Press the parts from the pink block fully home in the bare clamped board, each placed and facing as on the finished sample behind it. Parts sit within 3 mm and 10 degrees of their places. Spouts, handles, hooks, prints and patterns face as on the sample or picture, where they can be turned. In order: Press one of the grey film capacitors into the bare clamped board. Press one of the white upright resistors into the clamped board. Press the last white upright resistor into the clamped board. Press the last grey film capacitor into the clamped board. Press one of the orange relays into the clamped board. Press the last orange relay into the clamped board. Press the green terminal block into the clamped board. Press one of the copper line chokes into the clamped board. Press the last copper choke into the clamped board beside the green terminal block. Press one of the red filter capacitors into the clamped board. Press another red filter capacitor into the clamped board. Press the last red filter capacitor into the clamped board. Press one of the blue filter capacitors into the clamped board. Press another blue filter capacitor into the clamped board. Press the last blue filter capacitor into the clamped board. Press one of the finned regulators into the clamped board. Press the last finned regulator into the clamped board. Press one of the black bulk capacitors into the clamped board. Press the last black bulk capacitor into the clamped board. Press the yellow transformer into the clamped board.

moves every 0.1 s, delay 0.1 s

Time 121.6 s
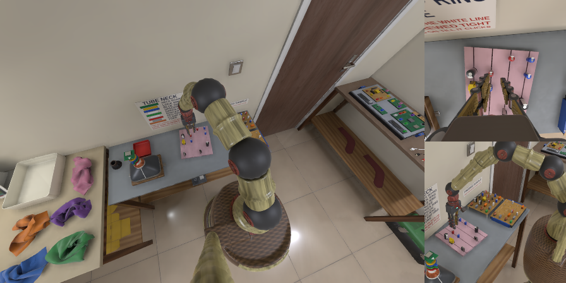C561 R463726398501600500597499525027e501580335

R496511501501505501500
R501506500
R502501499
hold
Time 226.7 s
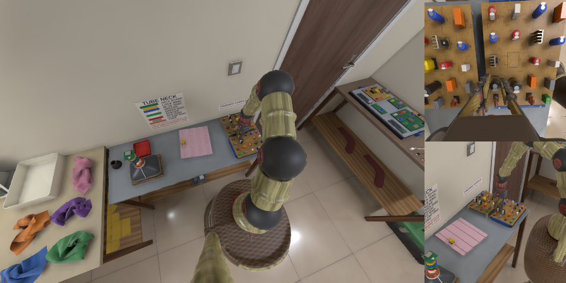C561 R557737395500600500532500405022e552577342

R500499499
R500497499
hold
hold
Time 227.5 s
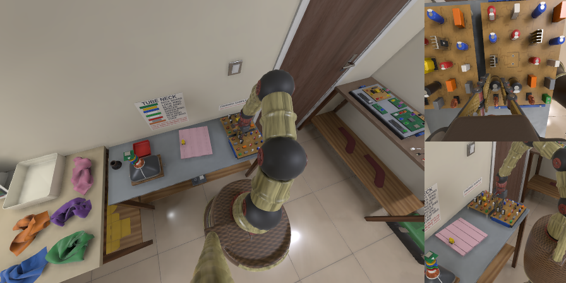C561 R557737394500600500531500405024e552577341

R500499499
R500499498
hold
hold
hold
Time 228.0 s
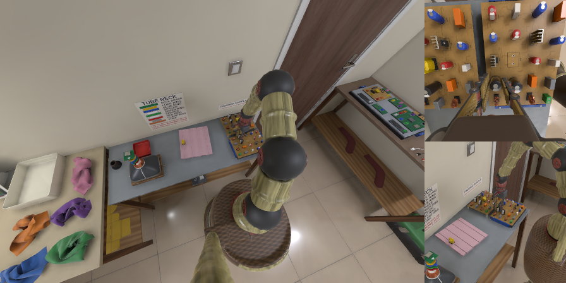C561 R557737394500600500531500405031e552577340

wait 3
R500498498
hold
hold
R500499499
hold
R500498499
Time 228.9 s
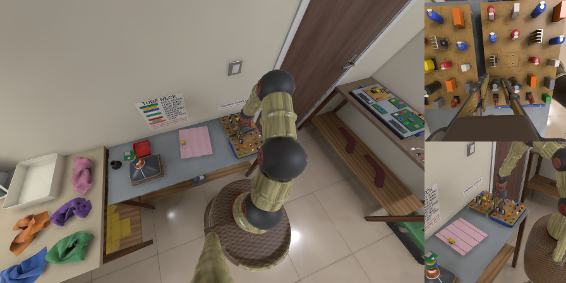C561 R557737393500600500531500405031e552577340

R500492499
R499485499500499500500
R496475499500496500500
R491469498500493500500
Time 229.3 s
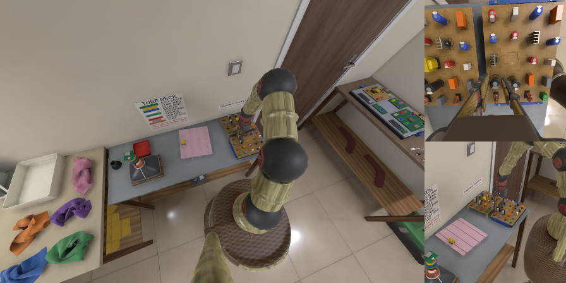C561 R557733393500600500533500405031e552575339

R477475497500488500500
R463487495500484500506
R452496494499482500500
R447498495500482500500
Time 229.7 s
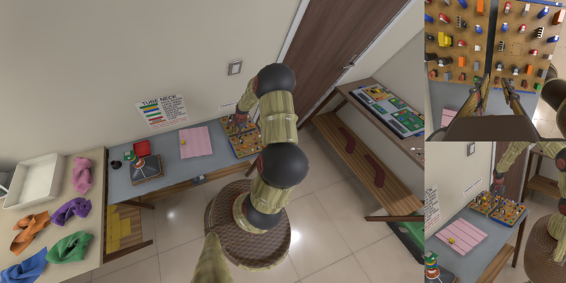C561 R545725393500600500550500414031e546568335

R445498494500482500500
R446498493500482501500
R446498493500482501500
R446499494500482501500
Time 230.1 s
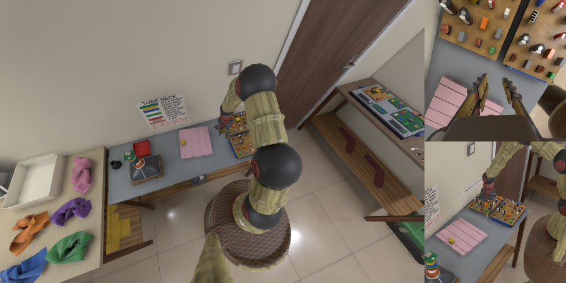C561 R522725390501600500572499430036e533567333

R446499495500481501500
R447499494500481501500
R447498494500482501500
R447498494500482501500
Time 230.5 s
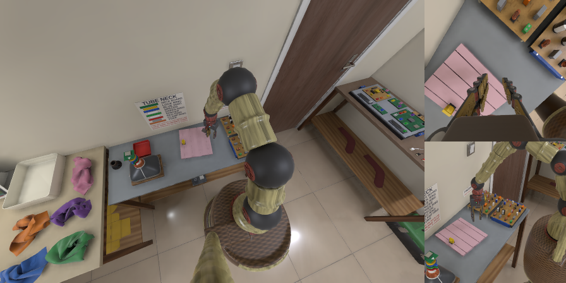C561 R499725388501600500588499453037e520569331

R447498494500482501500
R446499494500482501500
R447499494499482501500
R447498495499482501500
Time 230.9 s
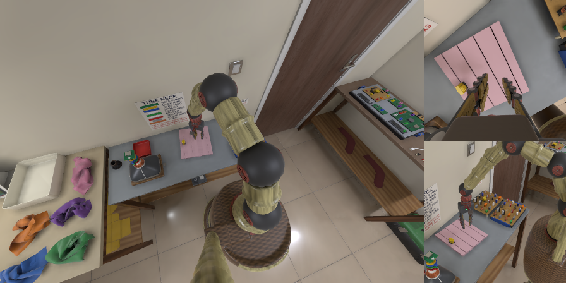C561 R476725386501600500598499478037e507571329

R448498495500482501500
R450499494500482501500
R460503495500483502500
R472509496500485502500
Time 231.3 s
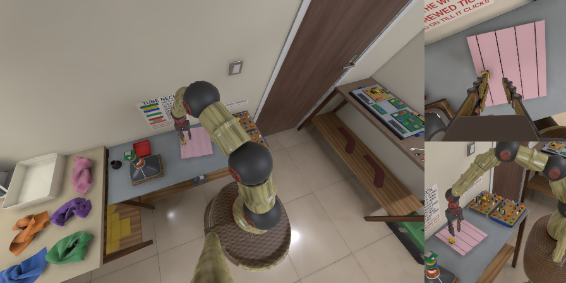C561 R454725384501600500600499505037e496576327

R486512498500490501500
R495510500
R501505500500499501500
R502501499
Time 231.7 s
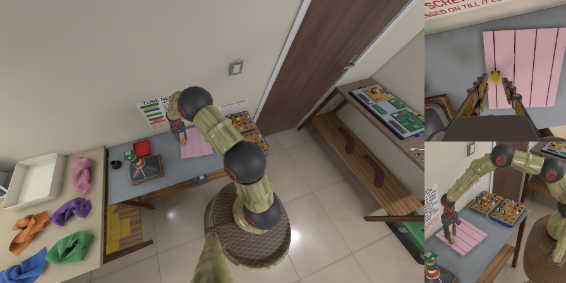C561 R448730383501600500598499517037e491581328

hold
hold
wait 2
R502498500
hold
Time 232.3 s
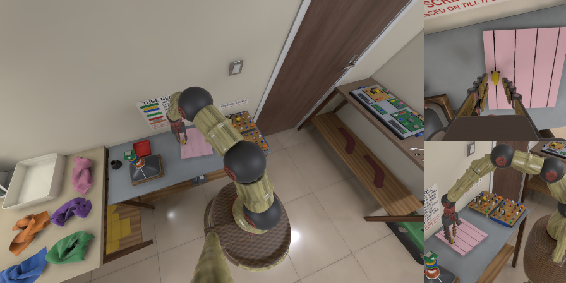C561 R448730383500600499598500518037e491582328

hold
hold
R501502499
R501507499
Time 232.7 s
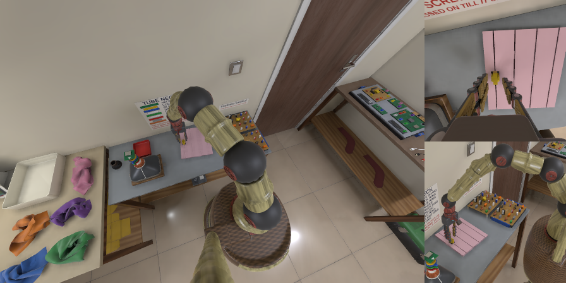C561 R448730384500600500598500517037e491582328

R502512499
R501515500
R501514499
R501511499501500500464
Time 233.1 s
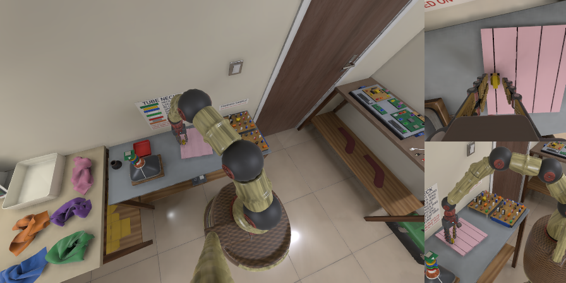C561 R448737384501600499598500517037e489586330

R501505499
R502503499
hold
hold
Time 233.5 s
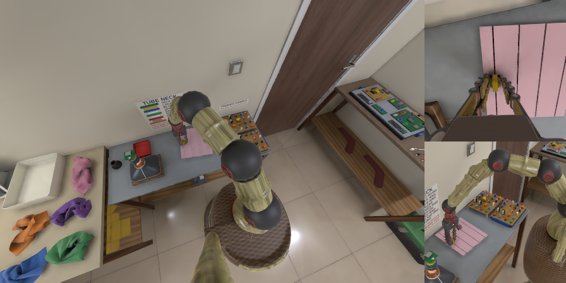C561 R448740384501600500598499517028e489588331

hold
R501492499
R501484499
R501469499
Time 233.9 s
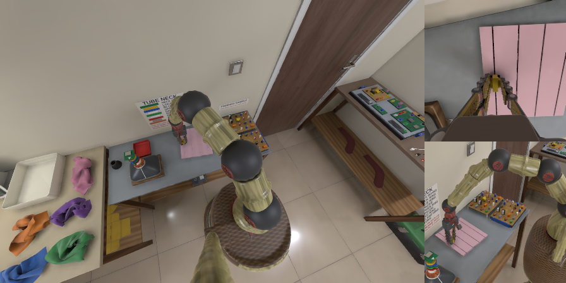C561 R448738383501600500598499517023e489588330

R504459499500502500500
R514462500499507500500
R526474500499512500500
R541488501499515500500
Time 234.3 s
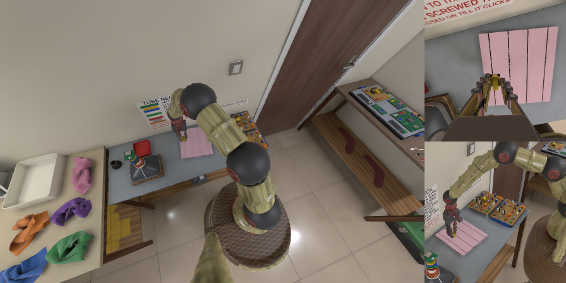C561 R452724384500600500599500511024e493577327

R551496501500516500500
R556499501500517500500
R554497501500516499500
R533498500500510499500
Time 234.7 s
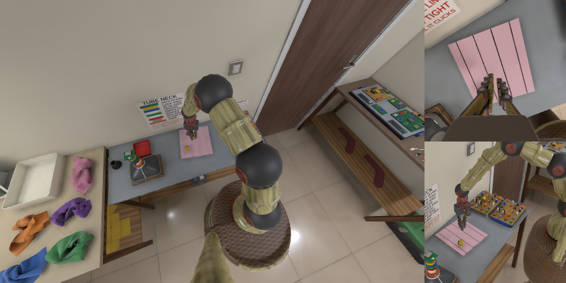C561 R473723384499600500599501486003e504571327

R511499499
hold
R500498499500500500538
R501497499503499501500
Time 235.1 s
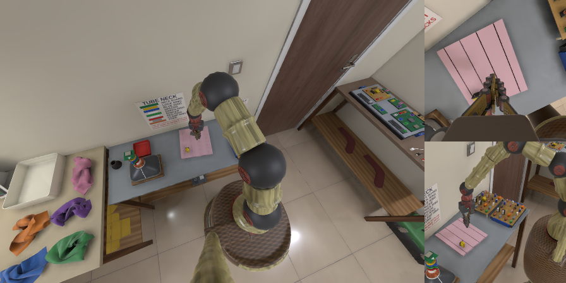C561 R478723384500600500598500480000e508570328

R501498497507497501500
R498499491511495501500
R494499486515494502500
R491499482516494502500
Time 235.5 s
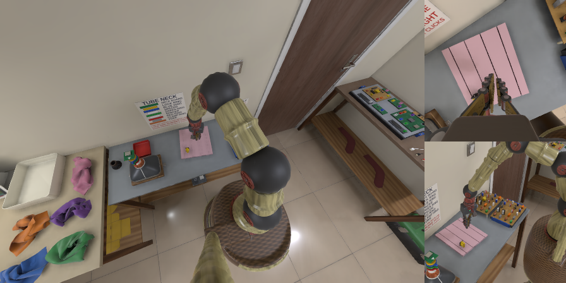C561 R477723382498599512599504486009e508567324

R488499479515494501500
R487500478513495501500
R487500478513495501500
R488500478513495500500
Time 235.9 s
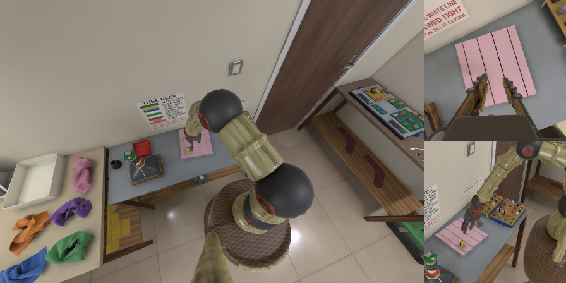C561 R472723374495594532600507495038e509568309

R488502476513495500500
R487503475513495500500
R487504475513495499500e502519472
R487504475515495499500e487507486
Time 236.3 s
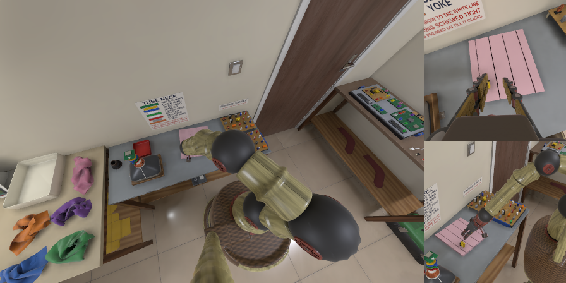C561 R465724365492586550600507504038e516580288

R486504476517495499500
R488506480518494499500
R493510486517495499500
R497512492513496500500e474519503
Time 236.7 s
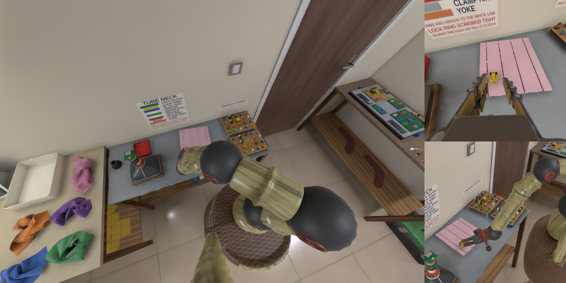C561 R459727356490571569599502513038e509584283

R500512496507498500500e481516505
R501507498503499500500e490509503
Re496504501
R501498499
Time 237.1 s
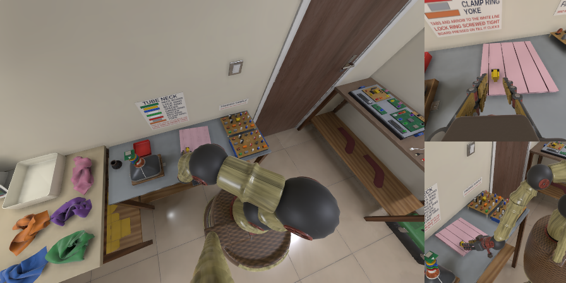C561 R459731355488564576599500516038e502589283

hold
hold
hold
hold
hold
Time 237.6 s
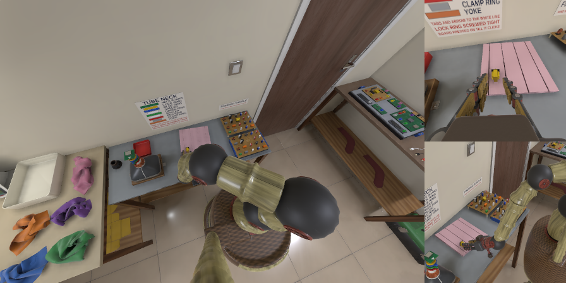C561 R459732355488564576599500516038e501590283

hold
R501501504499501500500e493503506
R500505508499503499500e487504510
R498508512
R499510513
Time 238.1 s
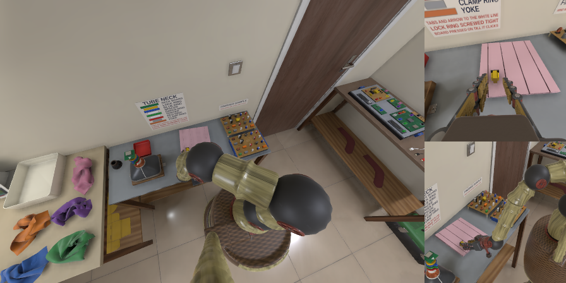C561 R458734357490565575599499513038e499591285

R500508512
R501507510
R500504507
R500502504
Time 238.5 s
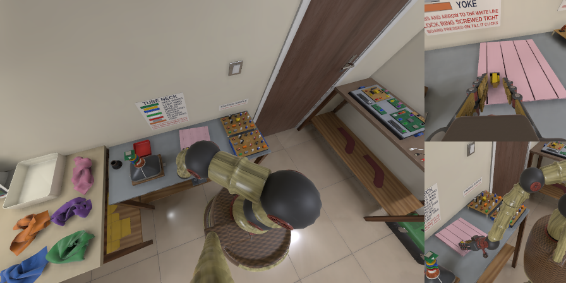C561 R458738362491565575599499513038e497595289

R500500502
hold
R501499500
hold
R501498500500500500481
hold
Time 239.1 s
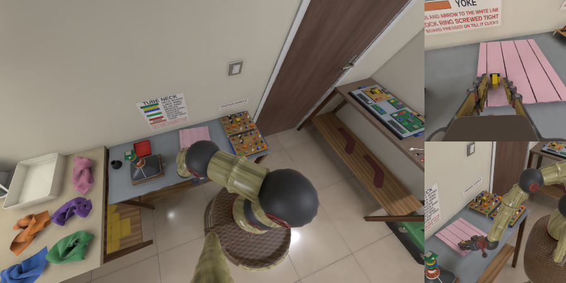C561 R458739364490565575599499513038e497597290

hold
hold
hold
hold
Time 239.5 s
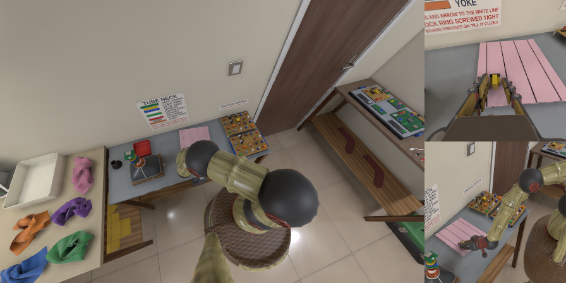C561 R458739364490565575599499513032e497597290

hold
hold
hold
R501499499500500500492
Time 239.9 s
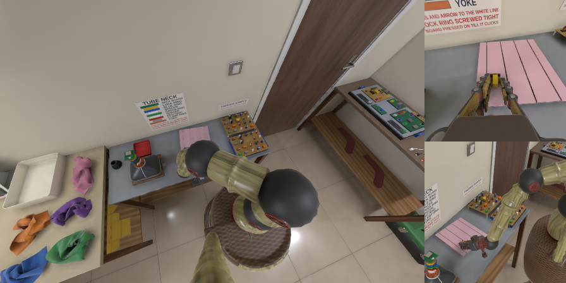C561 R458739364490565575599499513024e497597290

hold
hold
hold
hold
R501499499500500501504
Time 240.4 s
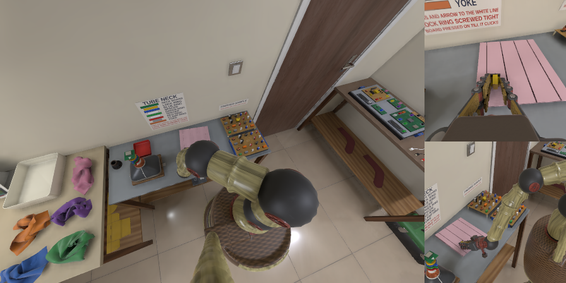C561 R458739364491565575599499513024e497597290

hold
hold
R501492499499500500500
R501485500498500499500
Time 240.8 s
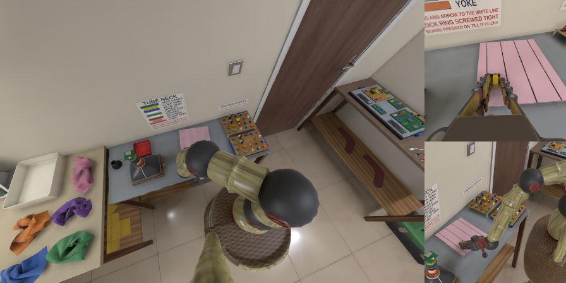C561 R457739364490565575599499513023e497597290

R501478501493500498500
R503477501487500498500
R504483503483500497500
R505491503481500497500
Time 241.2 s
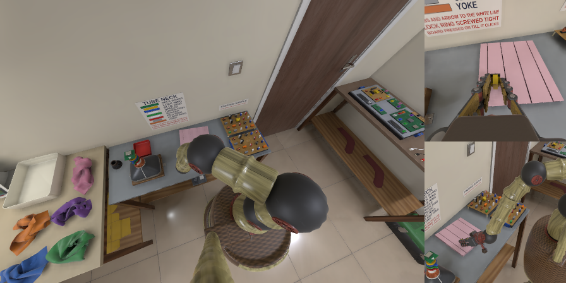C561 R458732364491573568599499514024e500586291

R506496503481500497500
R509497502481500497500
R510497501483499497500
R511497501485499497500
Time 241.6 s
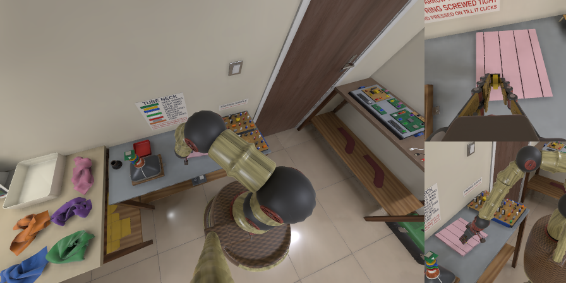C561 R460730365495589545599498515024e498574302

R511498501487500497500
R510499500489500498500
R509499500491500498500
R510499500492500499500
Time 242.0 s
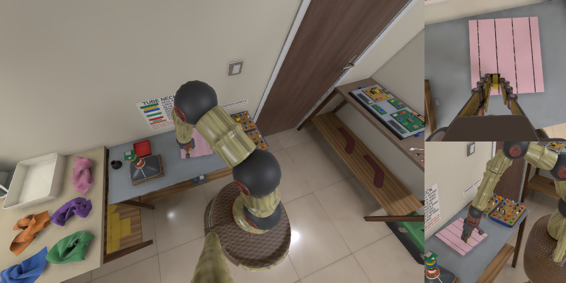C561 R464729365498596527599498516024e493565316

R510499500492500499500
R511499500492500498500
R510499501491500498500
R509498500490500499500
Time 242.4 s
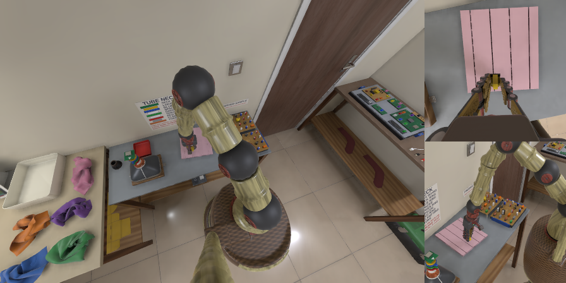C561 R468729365500599515599497516024e492563325

R509497500490500499500
R512497501487500498500
R516499502483500498500
R515499502481499498500
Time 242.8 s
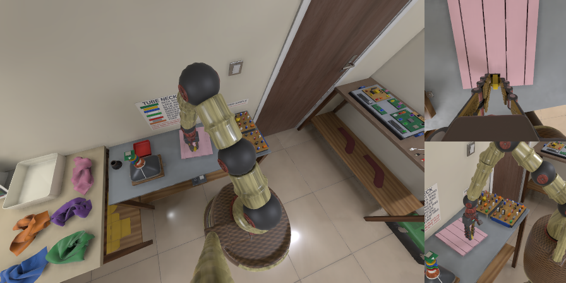C561 R472729366503600498599497516024e495564330

R515499502481499498500
R513498502482500497500
R511499502482500497500
R509500502482500497500
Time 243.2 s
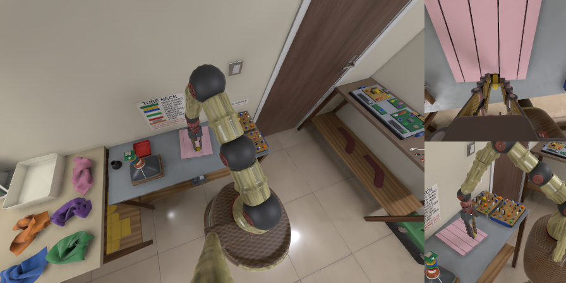C561 R478729366506595471599499517024e500572339

R507501502482500497500
R505504502482500497500
R503509501483500497500
R502512500488500498500
